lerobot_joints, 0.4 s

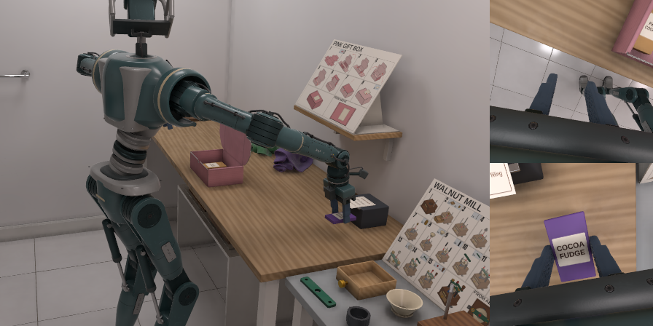R joints 50 84 -73 80 88 -55 11, 409 -591 886, 21 -5 -98, -27 -96 -1, 51. L joints 55 86 -67 131 75 -74 36, 345 329 971, 17 -5 -99, -18 -98 2, 40. Torso joints 459. Base. Camera -835 -1482 1586, 63 70 -34, 75 -66 6
{"right_j1.pos": 50.2, "right_j2.pos": 84.3, "right_j3.pos": -73.1, "right_j4.pos": 79.8, "right_j5.pos": 88.0, "right_j6.pos": -54.7, "right_j7.pos": 11.4, "right_grip.pos": 46, "left_j1.pos": 55.1, "left_j2.pos": 85.8, "left_j3.pos": -67.0, "left_j4.pos": 131.0, "left_j5.pos": 75.4, "left_j6.pos": -74.0, "left_j7.pos": 36.2, "left_grip.pos": 37, "t1.pos": 459.2, "forward.pos": 0.0, "left.pos": 0.0, "turn_left.pos": 0.0}

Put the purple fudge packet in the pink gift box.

{"right_j1.pos": 50.0, "right_j2.pos": 88.3, "right_j3.pos": -71.9, "right_j4.pos": 99.3, "right_j5.pos": 79.1, "right_j6.pos": -57.6, "right_j7.pos": 29.8, "right_grip.pos": 44, "left_j1.pos": 55.1, "left_j2.pos": 85.9, "left_j3.pos": -67.0, "left_j4.pos": 131.0, "left_j5.pos": 75.4, "left_j6.pos": -74.0, "left_j7.pos": 36.2, "left_grip.pos": 37, "t1.pos": 459.1, "forward.pos": 0.0, "left.pos": 0.0, "turn_left.pos": 0.0}
